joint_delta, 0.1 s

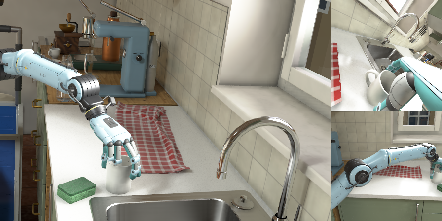R joints -33 45 0 45 2 43 -2, 1046 563 71, 13 9 -99, 81 56 16, 105, tips 18 -5 148, 28 117 149, 8 117 149, -12 48 79, -25 47 71. Camera 2249 284 711, -89 30 -34, 28 95 11

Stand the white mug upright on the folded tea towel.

R500499501501500499500499t500500500i500500500m500500500r500500500l500500500
